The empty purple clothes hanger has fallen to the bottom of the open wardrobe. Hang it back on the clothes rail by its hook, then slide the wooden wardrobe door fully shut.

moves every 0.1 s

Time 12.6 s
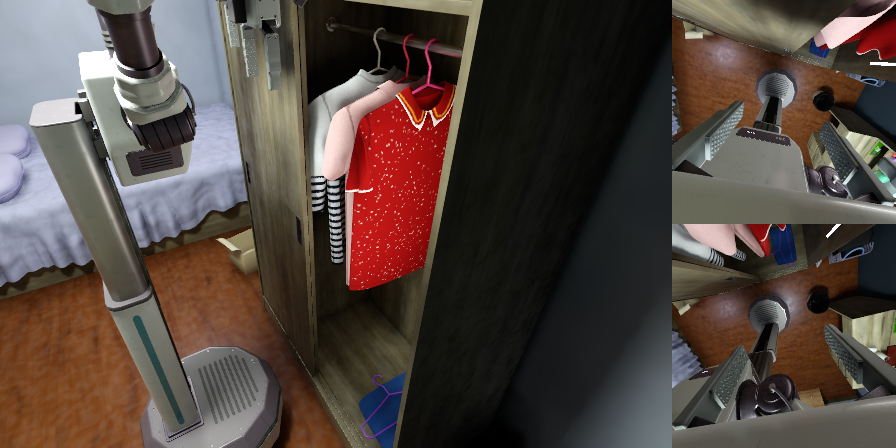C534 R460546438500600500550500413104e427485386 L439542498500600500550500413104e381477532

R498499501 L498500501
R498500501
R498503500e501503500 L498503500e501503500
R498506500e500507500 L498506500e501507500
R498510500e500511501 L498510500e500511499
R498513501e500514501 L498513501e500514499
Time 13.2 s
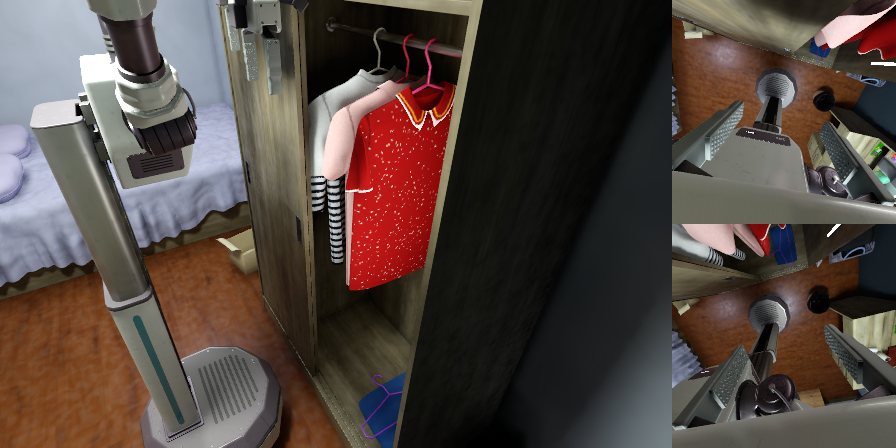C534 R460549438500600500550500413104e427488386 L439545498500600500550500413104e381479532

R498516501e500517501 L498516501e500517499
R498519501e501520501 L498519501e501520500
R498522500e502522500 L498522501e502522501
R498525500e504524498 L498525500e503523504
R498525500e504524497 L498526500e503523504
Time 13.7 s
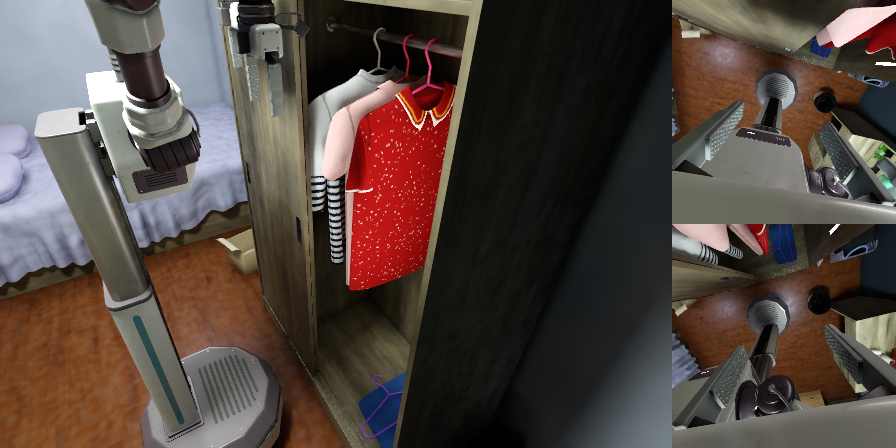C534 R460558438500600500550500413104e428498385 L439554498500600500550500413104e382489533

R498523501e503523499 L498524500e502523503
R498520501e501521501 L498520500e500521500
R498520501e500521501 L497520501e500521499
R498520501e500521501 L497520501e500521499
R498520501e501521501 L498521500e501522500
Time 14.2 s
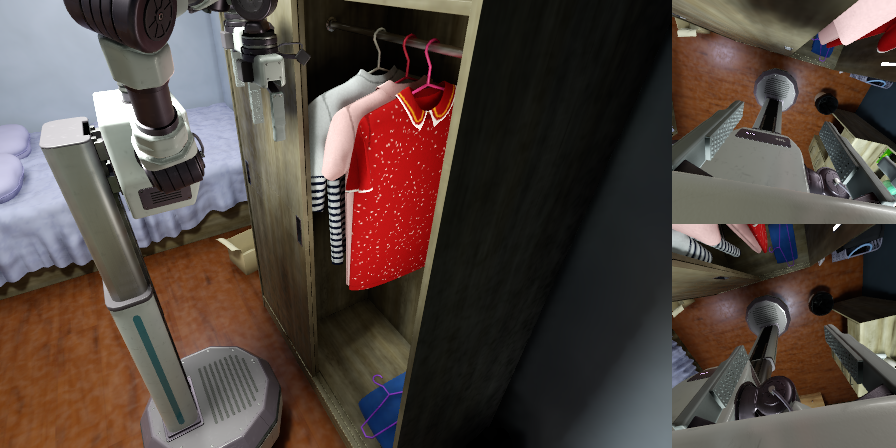C534 R460571438500600500550500413104e429509385 L439567498500600500550500413104e382501533

R498521500e502522500 L498522500e501522500
R498521500e501522500 L499521500e500522499
R498521500e500522500 L498521501e501522500
R498520501e500521501 L498520501e500521499
R498520501e500521502 L498520501e500522499
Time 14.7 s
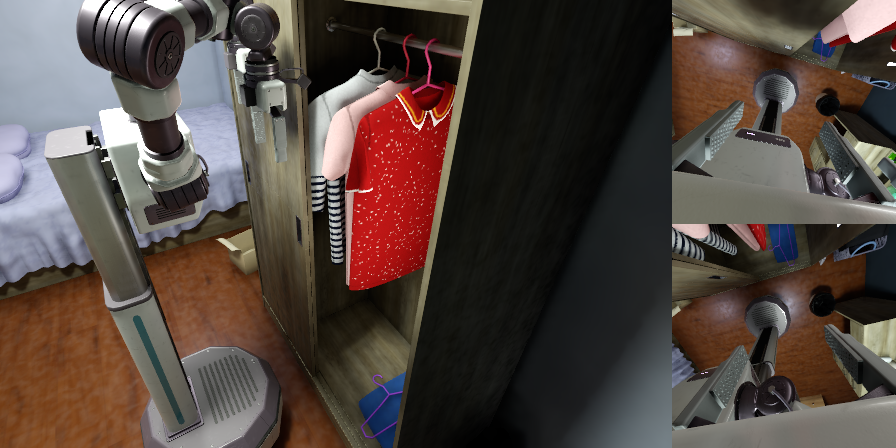C534 R460583438500600500550500413104e429521385 L439579498500600500550500413104e382512533

R498521501e501522501 L498521500e501522499
R498521500e501522500 L498521500e501522500
R498521500e500522500 L498521500e500522500
R499521500e501522500 L498522500e501522501
R498521501e501521501 L498522501e501522501
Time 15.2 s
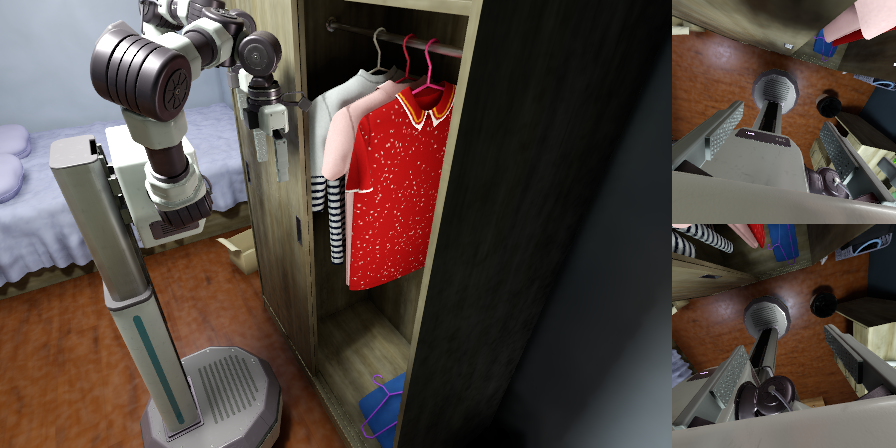C534 R460594438500600500550500413104e429532385 L439590498500600500550500413104e382523533

R498521501e501521501 L498521501e501522500
R498520501e500521501 L498520501e500521499
R498520500e500521501 L498520500e500521499
R498519500e500521501 L498520500e500521498
R498521500e501522500 L499521500e501522500
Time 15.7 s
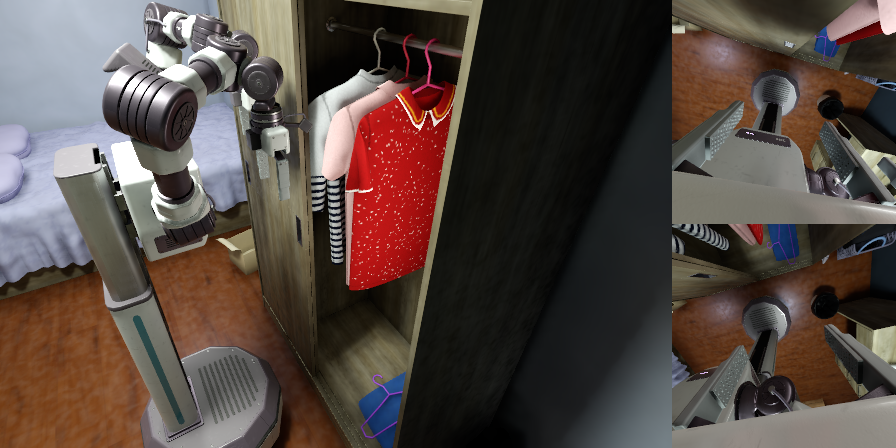C534 R460605438500600500550500413104e429543385 L439601498500600500550500413104e382534533

R499521501e501522501 L499521501e501522500
R499522501e501522500 L498522501e501522501
R498521501e500521501 L498521501e500522500
R498521500e501522500 L498521500e500522500
R498521500e501522500 L498521500e501522500
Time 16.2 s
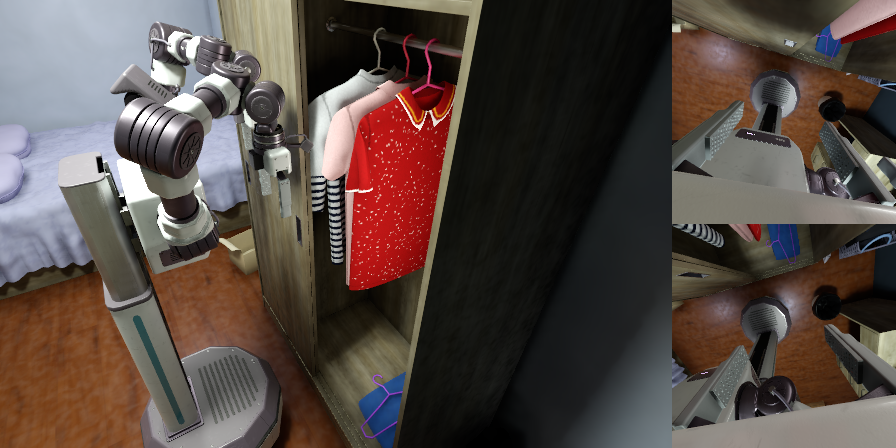C534 R460616438500600500550500413104e429554385 L439612498500600500550500413104e382546533

R499520500e500521501 L498520500e500521499
R498520500e500521501 L499520500e500521499
R498521501e501521500 L499521500e501521500
R498520501e501521500 L498521501e501521501
R499519501e500521501 L498520501e500521500
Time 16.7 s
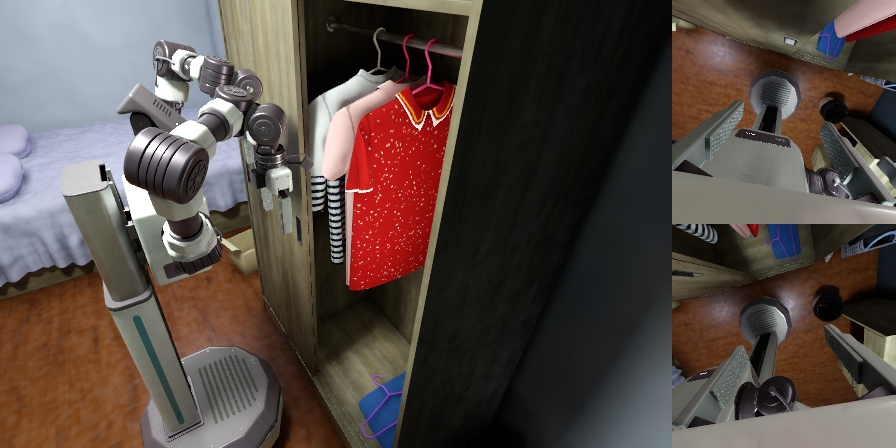C534 R460627438500600500550500413104e429565385 L439623498500600500550500413104e382556533

R499519500e500520502 L498519501e500521499
R498520500e501521501 L498520500e500521499
R498521500e501522500 L499522500e501522500
R498521500e501522500 L499521500e501522499
R499520501e500521501 L499520500e500522499
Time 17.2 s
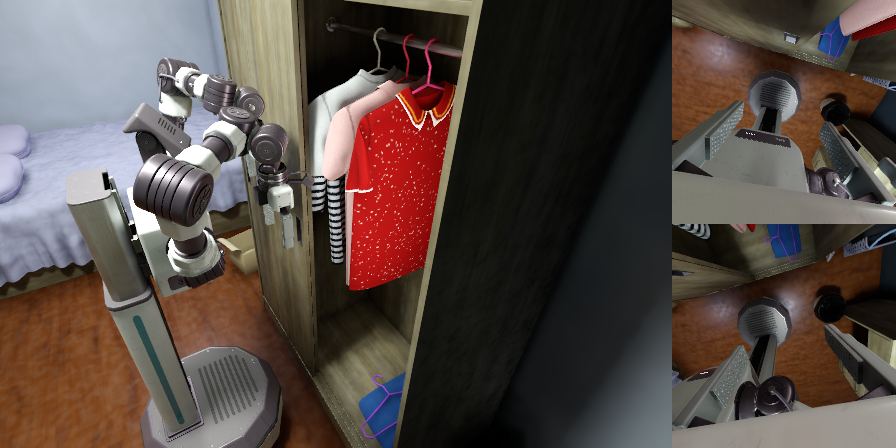C534 R460637438500600500550500413104e429576385 L439633498500600500550500413104e382568533

R499518501e498520503 L498518500e498521497
R498515501e496518505 L498515501e497520495
R498511500e497514503 L498511501e498515496
R498507500e499509501 L498508500e500509498
R499504500e501505500 L499505500e501505500
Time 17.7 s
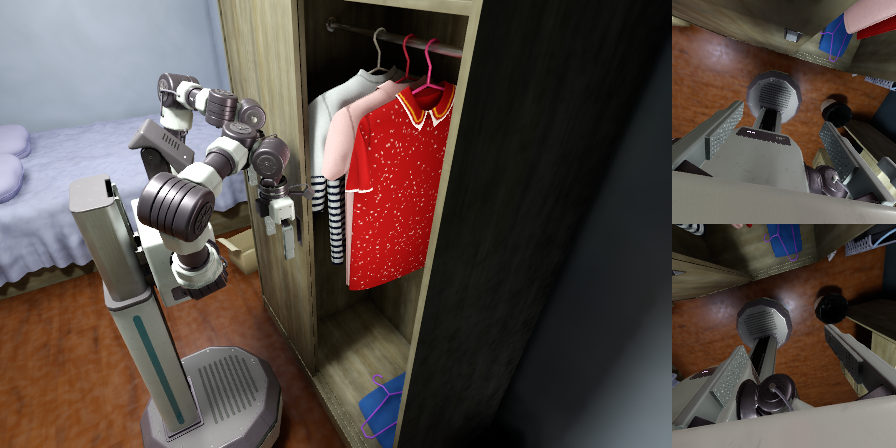C534 R460645438500600500550500413104e427584386 L439641498500600500550500414104e381576531

hold
hold
hold
hold
R498502500 L498501500
R498505500e501505500 L498504500e501505501
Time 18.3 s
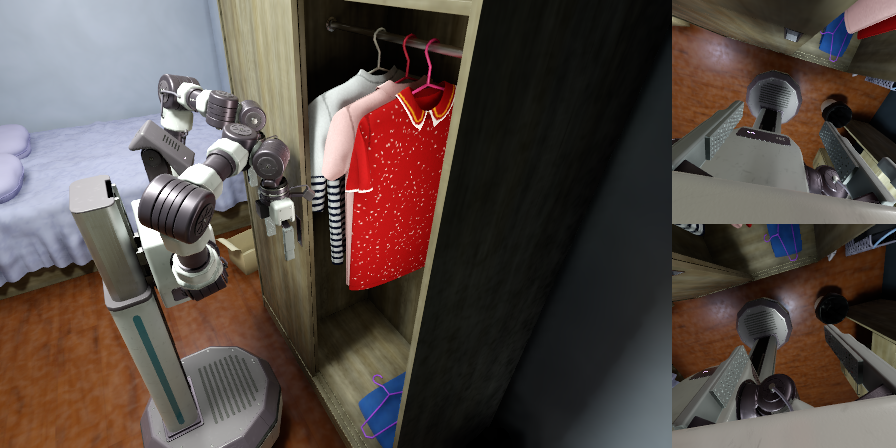C534 R460646438500600500550500413104e427585386 L439642498500600500550500413104e381577531

R499508500e500509501 L499508501e501509500
R499511501e500512501 L499512501e500513500
R498515501e500516501 L498516500e500516500
R498519500e501520500 L498519500e500520500
R499522500e502523499 L499522501e501522501
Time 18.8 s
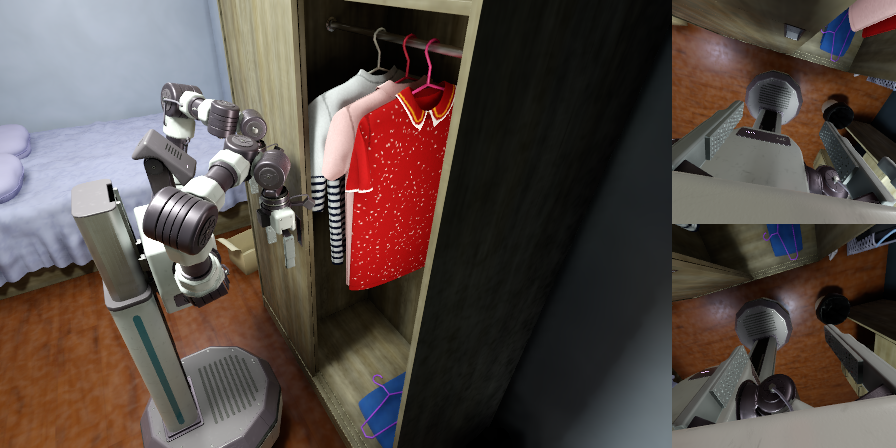C534 R460653438500600500550500413104e428592386 L439649498500600500550500413104e381584532

R499525501e504524498 L499525501e503523504
R499526501e504524497 L499526500e503523505
R498523500e502523499 L499523500e501522502
R498521500e501522500 L498521500e501522501
R498521500e500522500 L498521500e501522500
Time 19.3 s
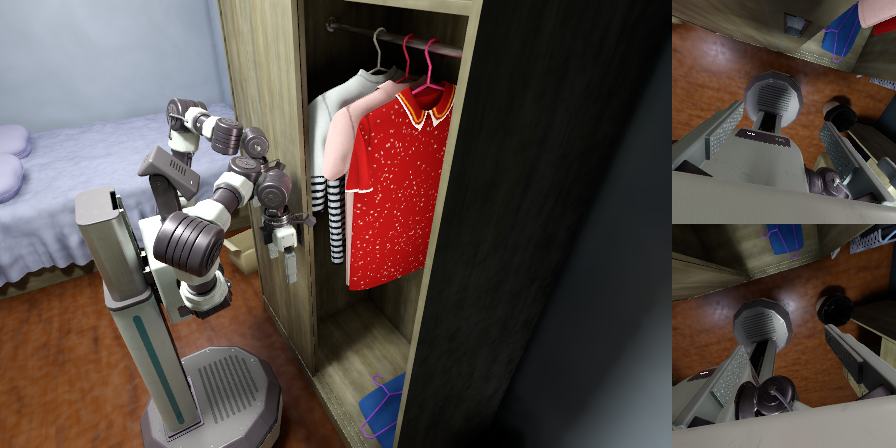C534 R460666438500600500550500413104e429604385 L439662498500600500550500414104e382595533

R499521501e501522500 L498522500e501522500
R499521501e501522500 L499522500e501522500
R499520500e501522501 L499521501e500522500
R499521500e500522500 L499521501e500522500
R498520501e500521501 L498520500e500521500
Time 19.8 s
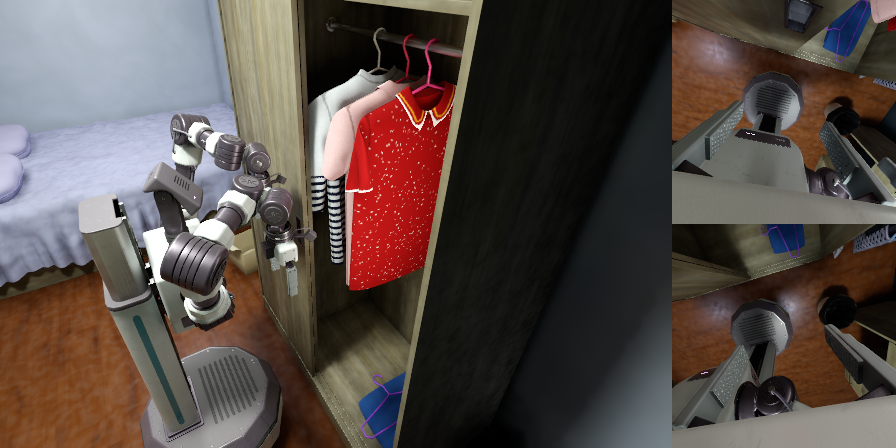C534 R460677438500600500550500413104e429615385 L439673498500600500550500413104e382607533

R498520501e500521501 L498520500e500521499
R499521500e501522500 L498521500e500522500
R499521500e500522500 L499521500e500522500
R499521500e500521501 L499521500e500522500
R499521501e501522500 L499522501e501522501
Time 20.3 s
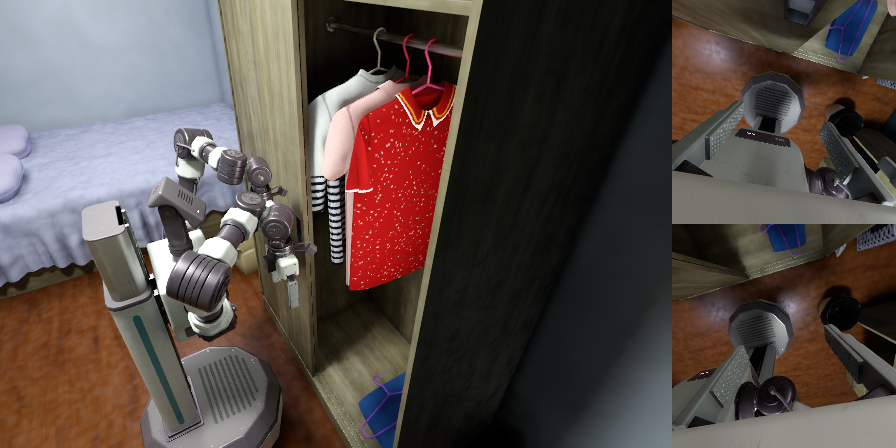C534 R460689438500600500550500413104e429627385 L439684498500600500550500413104e382618533

R499521500e501522500 L498522501e501522501
R499521500e500522500 L499521500e500522500
R498520500e499521501 L499520500e500522498
R498521501e501522501 L499521500e500522499
R499522501e502522500 L499522501e501522501
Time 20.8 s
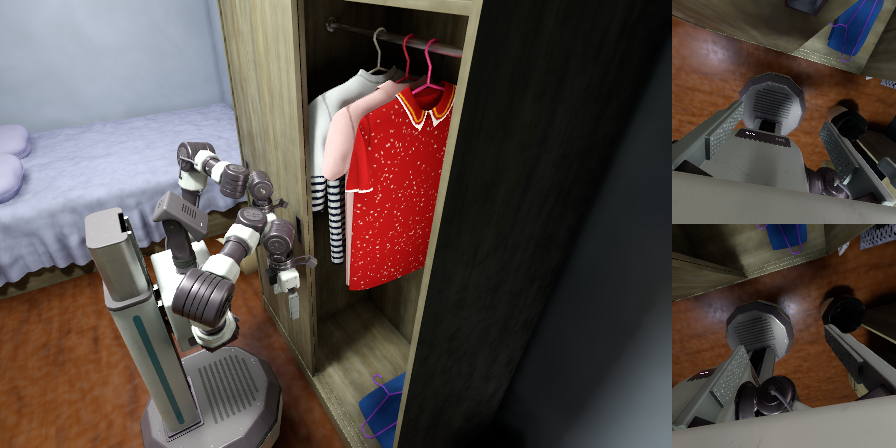C534 R460699438500600500550500413104e429638385 L439695498500600500550500413104e382629533

R499521500e501522500 L499521501e501522501
R499520500e500521500 L499521500e501522500
R499520500e500521500 L498521500e500521500
R499520500e500521501 L498520500e500521499
R499521500e501522500 L499520500e500521500
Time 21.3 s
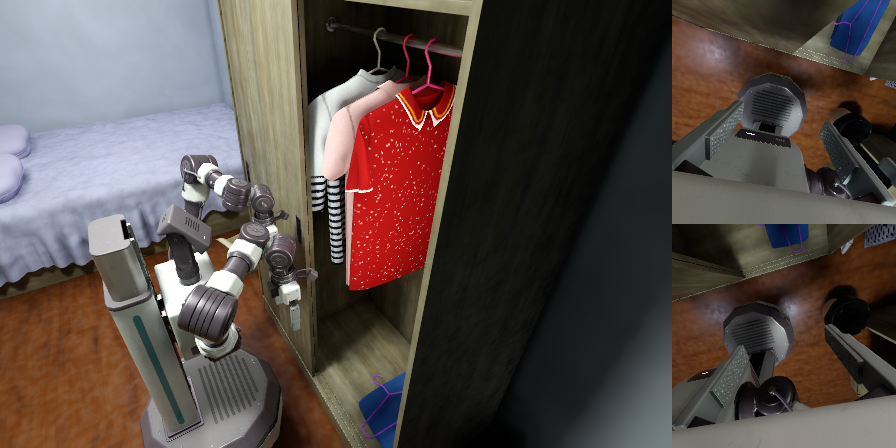C534 R460710438500600500550500413104e429649385 L439706498500600500550500413104e382640533

R499520501e501521500 L499520500e500521500
R499520501e500521501 L499520501e500521500
R499520501e500521501 L499520501e500521500
R498521500e501522500 L499521500e501522500
R499520500e500521500 L499521500e500521500
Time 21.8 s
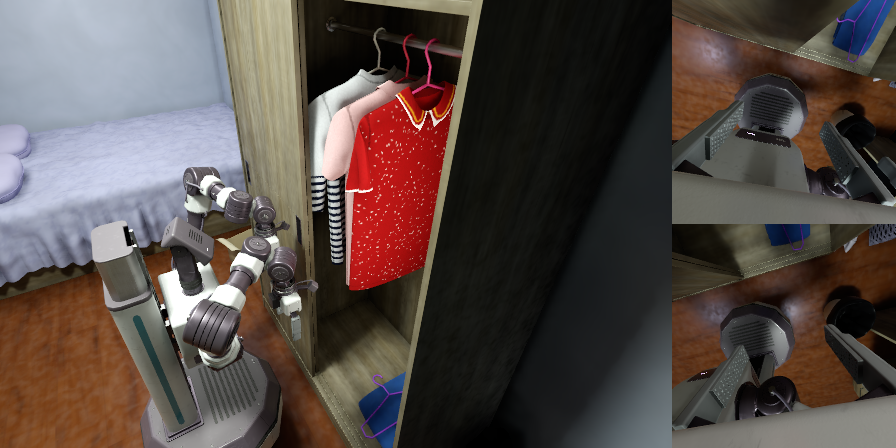C534 R460722439500600500550500413104e429660385 L439718498500600500550500413104e382651533

R499520500e500521500 L499521500e500521500
R499519500e499520501 L499519500e500521499
R499517500e498519503 L499516500e499520497
R499512500e496516505 L499513500e497518494
R499508501e498511503 L499509501e498512496
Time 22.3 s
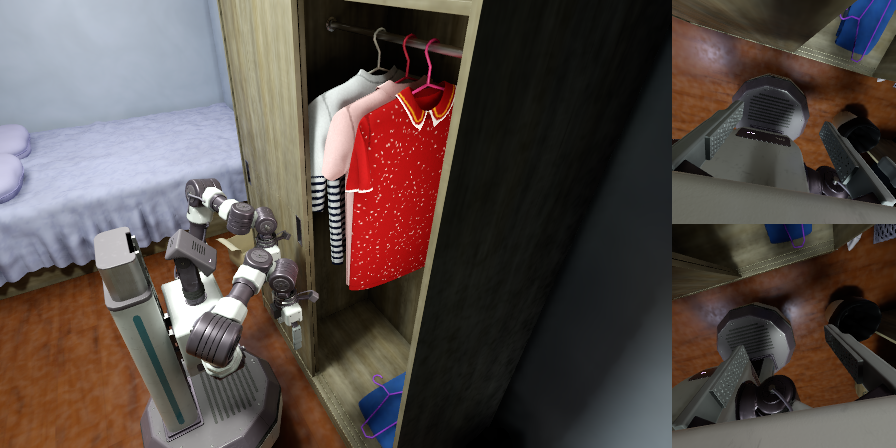C534 R460731438500600500550500413104e428670386 L439727498500600500550500413104e381661532

R499504500e500506501 Le500506499
R499502500
L499501500
hold
hold
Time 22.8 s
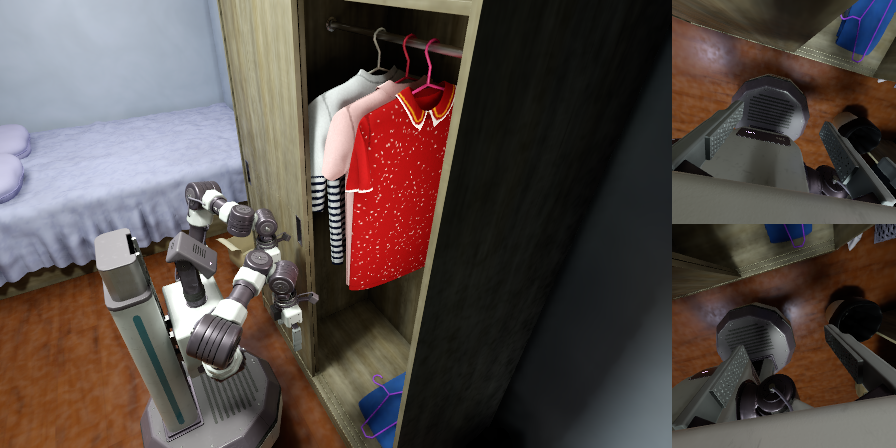C534 R460732438500600500550500413104e428671386 L439728498500600500550500413104e381663531

hold
R511508498499495499500e504500501
R523516495498490498500e511502502
R534524493498486498500e521505502
R540528492498485498500
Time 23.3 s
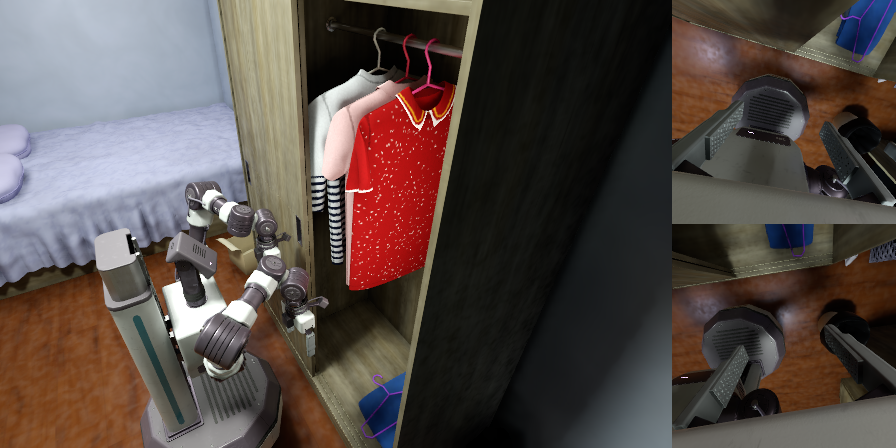C534 R471740436502600498562497422104e432672386 L439728498500600500550500413104e381663531

R544532492498483497500
R544532493498482495500
R544533494499482495500
R545533495500482494500
R545534497501482494500
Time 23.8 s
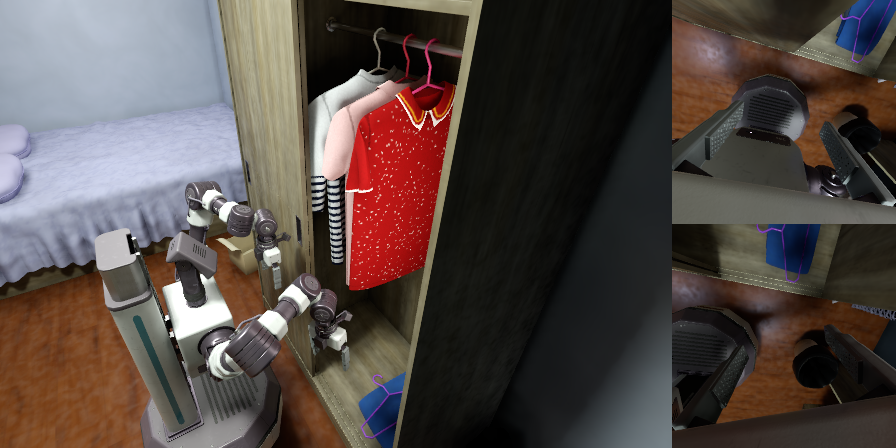C534 R494757433509600498583491445104e448678386 L439728498500600500550500413104e381663532

R543534498502482493500
R542535499503482493500
R541535501504483492500
R539534503505484491500
R537534504506484491500
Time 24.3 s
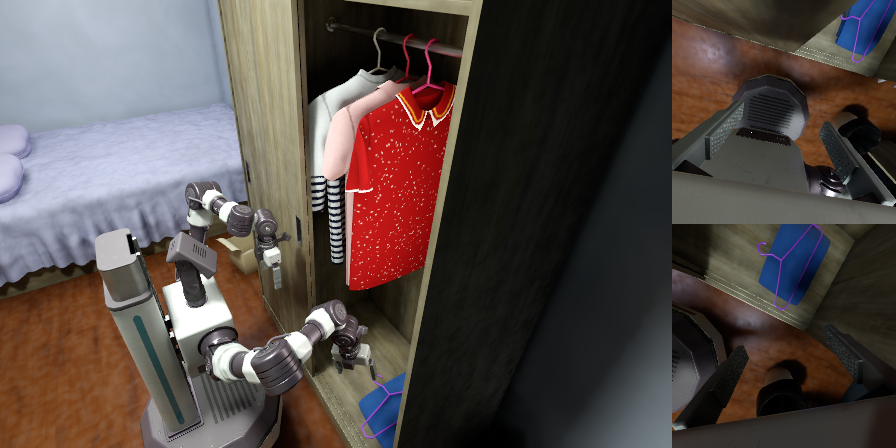C534 R513774433519598507594484469104e461690382 L439728498500600500550500413104e381663532

R534533506508485490500
R532533507509486490500
R528531509510487489500
R525530510510488489500
R521528511511489489500
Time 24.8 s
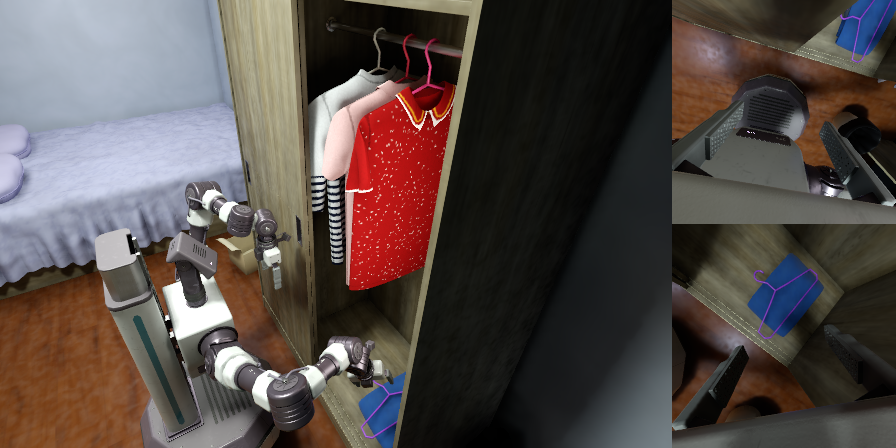C534 R529791437531591527595471490104e468708373 L439728498500600500550500413104e381663532

R519526511512490488500
R515525511513491488500
R511523511514492488500
R508522511514493488500
R505521509514494488497
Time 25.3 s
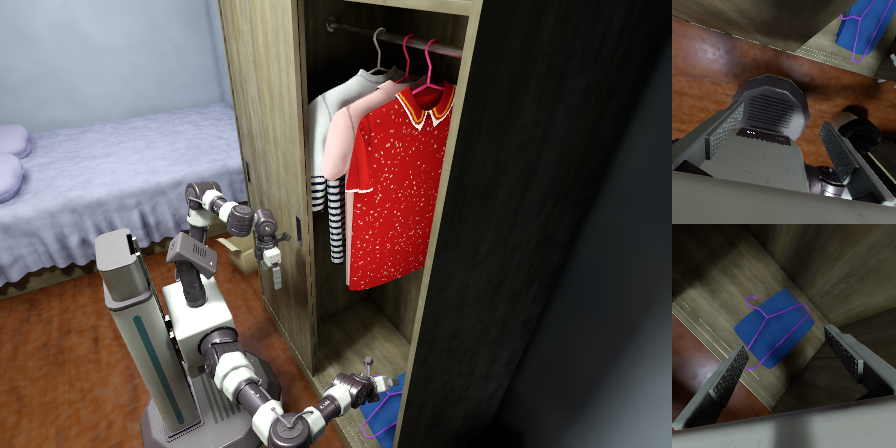C534 R537806443542573554588452496104e467732361 L439728498500600500550500413104e381663532

R502521506513495487500
R500521503513495486482
R497524499512494485500e471569485
R496527494511494485474
R493530490508494484500
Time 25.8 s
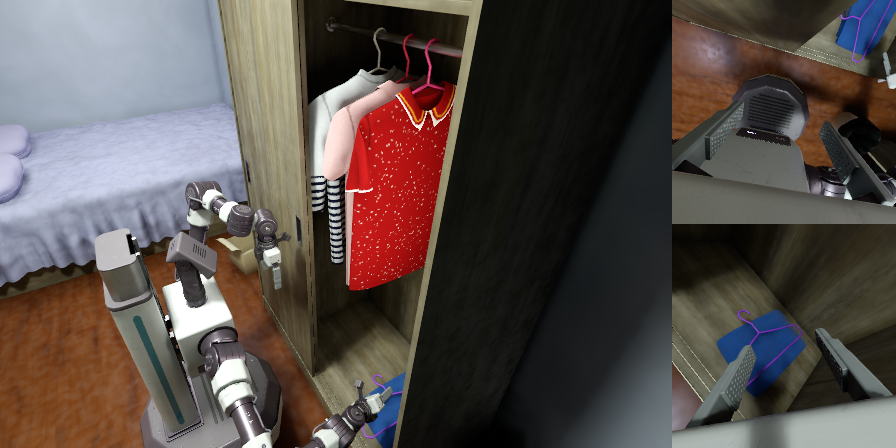C534 R536819442551548571574433492075e455764352 L439728498500600500550500413104e381663532

R491533488506494483479
R490534488504494482500
R489535489502494482486
R489533491501495482500
R488533492500496482490
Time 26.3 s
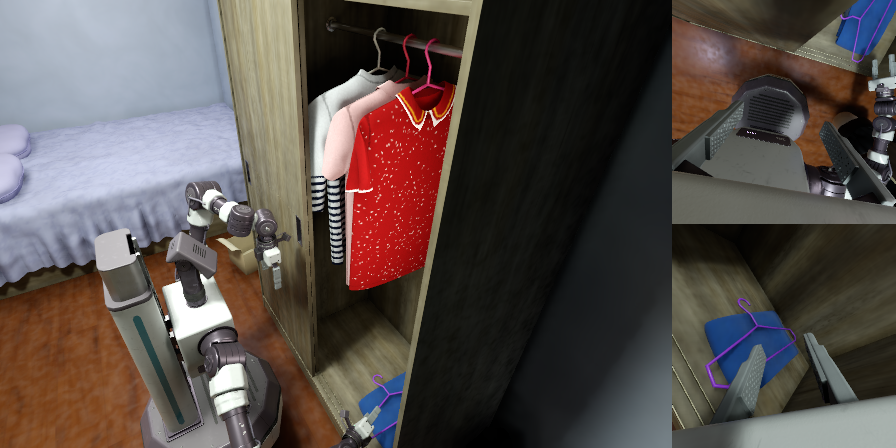C534 R531837437555528579550414495049e441786353 L439729498500600500550500413104e381663532

R487532494500496481500
R486532496500497481500
R485530498499498481500
R485529499499498482500
R485527500499498482500
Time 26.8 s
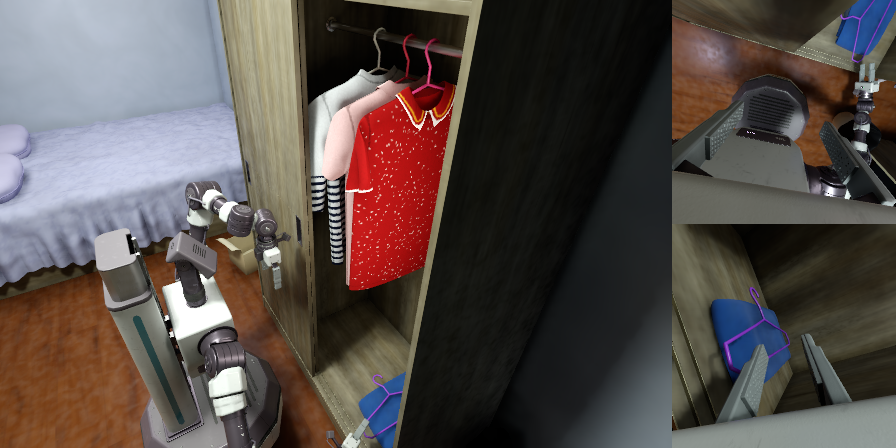C534 R523854435557509582519402498044e434802361 L439728498500600500550500413104e381663532

R485526501499499483500
R487521501498500486500
R490516501499500489500
R494508501499499494500
hold
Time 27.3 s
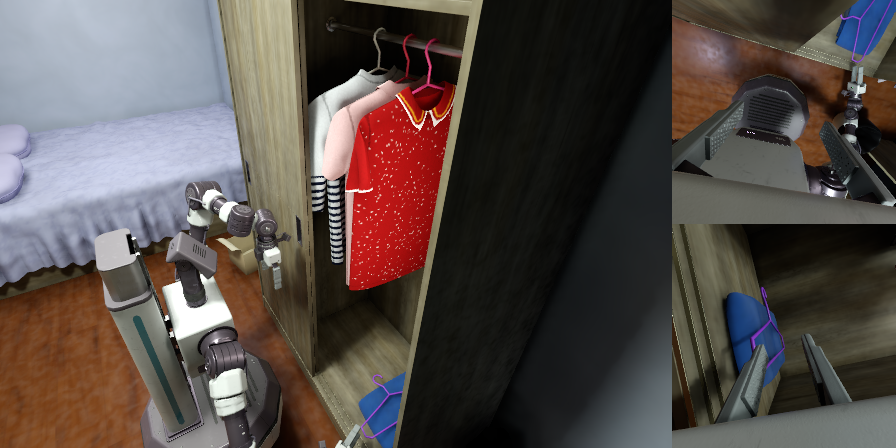C534 R518862435557500582500400500044e431812370 L439729498500600500550500413104e381663532

hold
hold
hold
R500499500
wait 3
R504512505500501499497
R507524511500501499493
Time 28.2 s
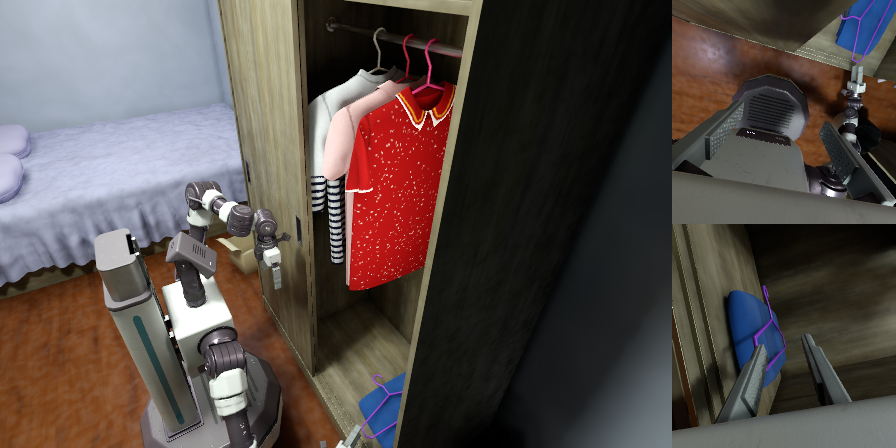C534 R519866437557500582500400500042e432813371 L439728498500600500550500413104e381663532

R510528517
R512522519500500500494
R514514522
R515507523500500500496
R515503521
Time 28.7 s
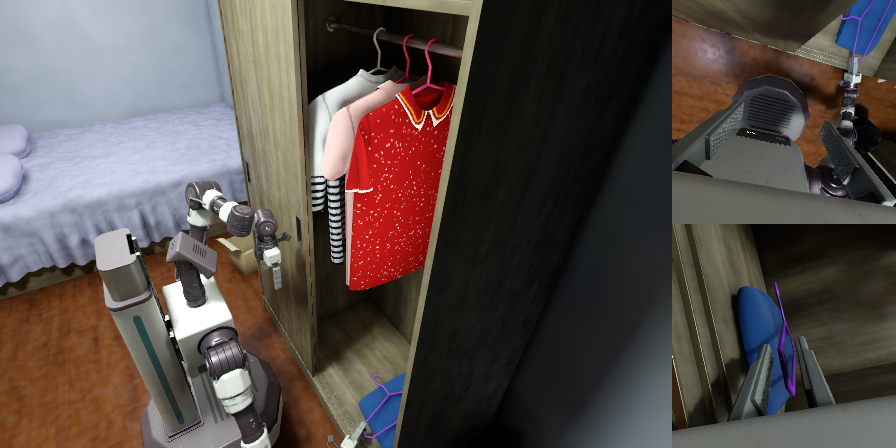C534 R526875447557499582499400499029e441820386 L439729498500600500550500413104e381663532

R512502518
R507500510
hold
R500499500
R500499499500500500471
hold
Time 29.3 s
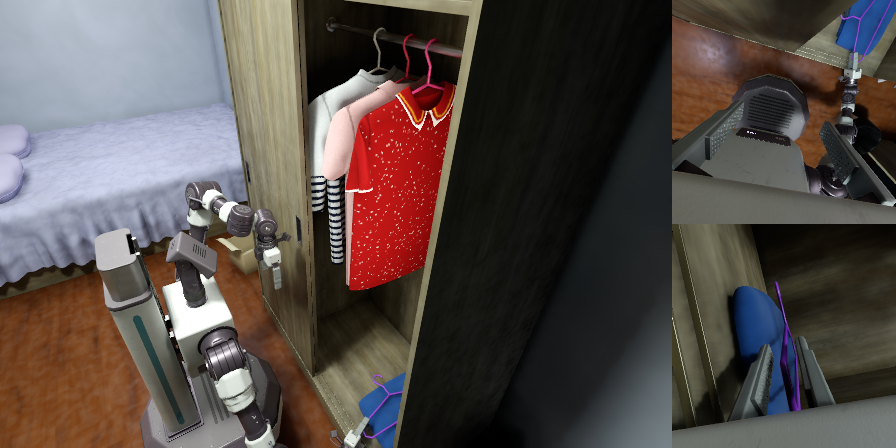C534 R529875451557499582499400499029e444821390 L439729498500600500550500413104e381663532

hold
hold
hold
hold
hold
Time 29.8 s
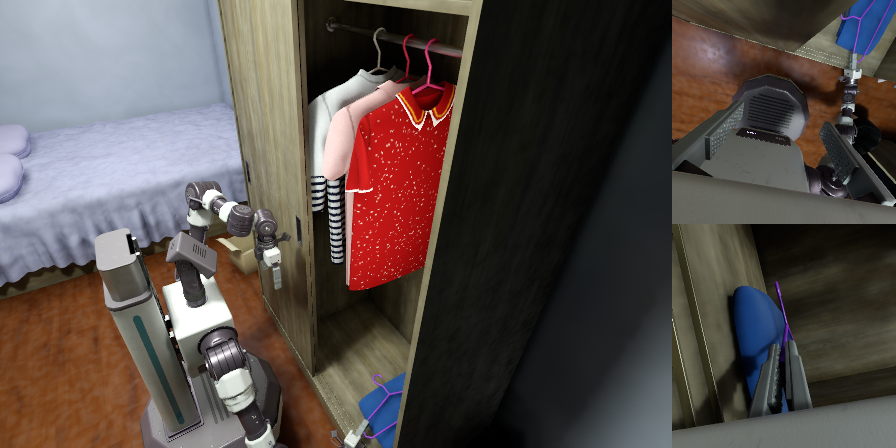C534 R529875451557499582499400499006e444821390 L439729498500600500550500413104e381663532

hold
hold
hold
R498487500
R496473499499501501500
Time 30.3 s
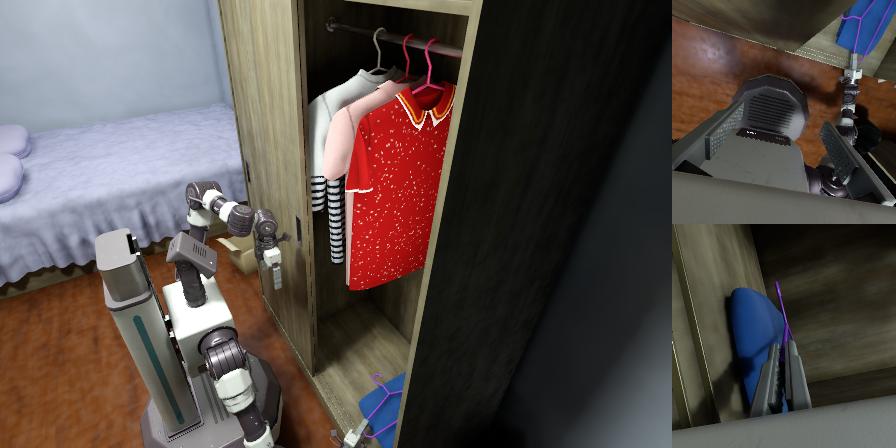C534 R529872451558500582500400500006e443821388 L439729498500600500550500413104e381663532

R496459498501500501500
R497452497504500502500
R499450497509499504500
R499450497514500507500
R500448498516500508500
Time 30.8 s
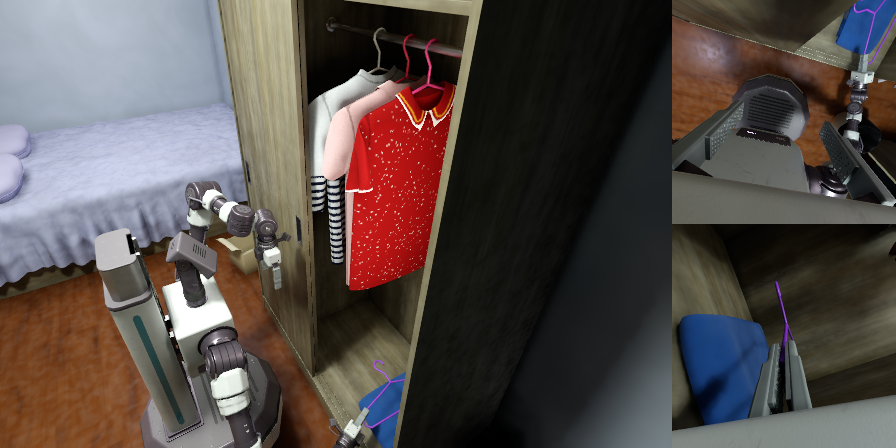C534 R528849449558494581509401486006e436813373 L439729498500600500550500413104e381663532

R500445497517500509500
R501441496517500509500
R501441496517500509500
R501441496516500508500
R500441496516500508500
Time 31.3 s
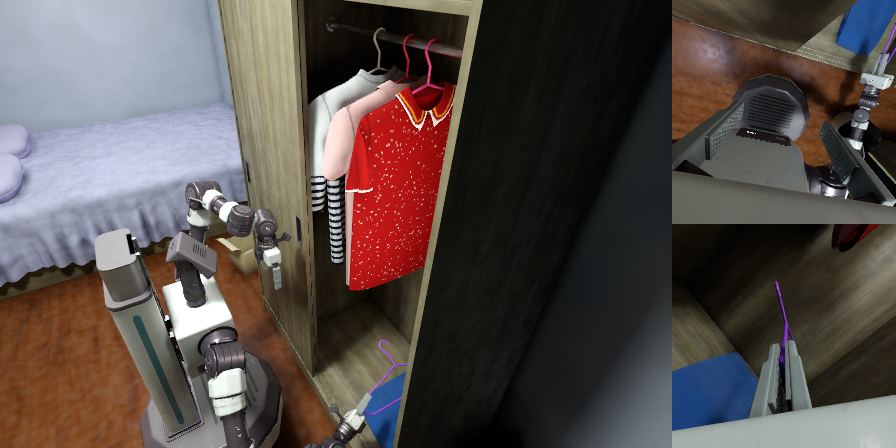C534 R528819447561481577525412459006e431808366 L439729498500600500550500413104e381663532

R501440496517500508500
R501441496517500508500
R501442495517500508500
R501442495516500509500
R501441495516500509500
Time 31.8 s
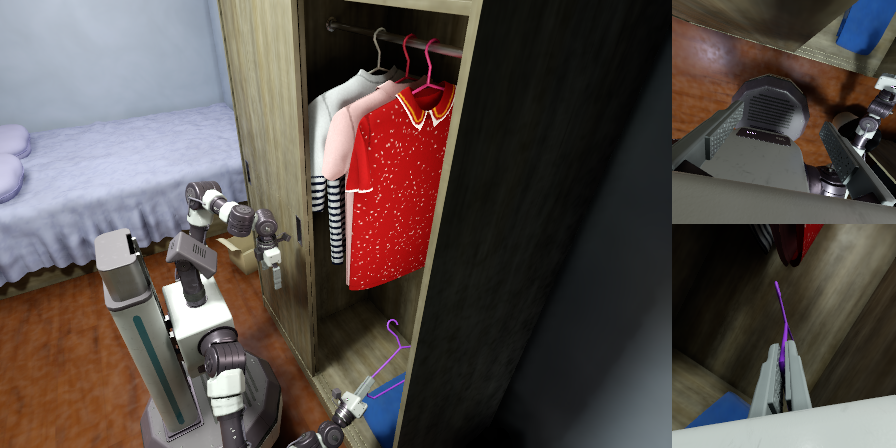C534 R529792445564471571537431438006e427806363 L439729498500600500550500413104e381663532

R501442496516500509500
R501443495517500508500
R501441495517500508500e510495498
R501441495517500509500
R501443495516500509500
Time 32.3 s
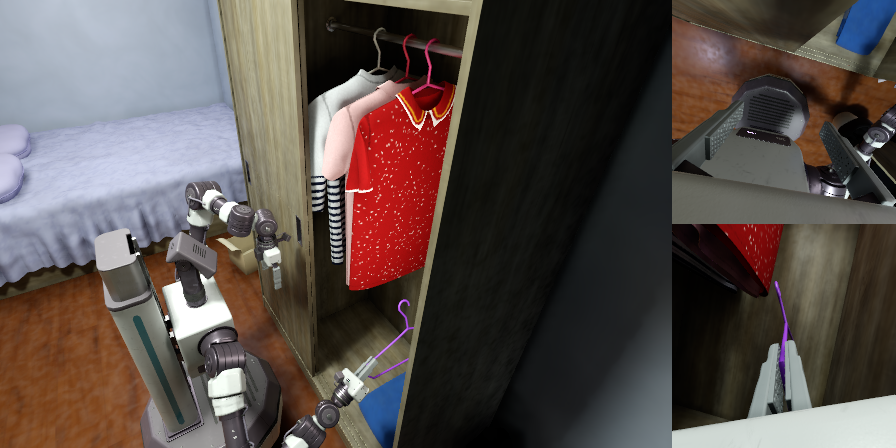C534 R530760442571462560547462420006e431803361 L439729498500600500550500413104e381663532

R501443495516500508500
R501442495516500508500
R501443495516500509500
R500443495516500509500
R500444496513500507500e529462490
